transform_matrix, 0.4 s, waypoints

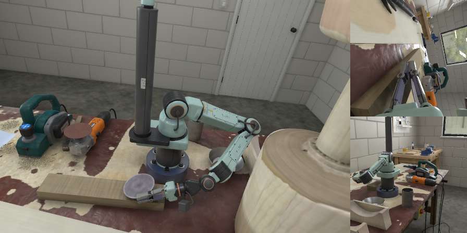R -211 68 77, -19 95 -25, 5 27 96, 1. Camera -624 23 643, 84 -4 -54, 3 -99 11
matrix: -0.981 0.048 -0.189 -0.211 -0.170 0.268 0.948 0.068 0.096 0.962 -0.255 0.077; gripper: 0.001

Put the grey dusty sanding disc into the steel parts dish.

matrix: -0.754 0.306 -0.582 -0.204 -0.502 0.304 0.810 -0.021 0.424 0.902 -0.076 0.101; gripper: 0.000
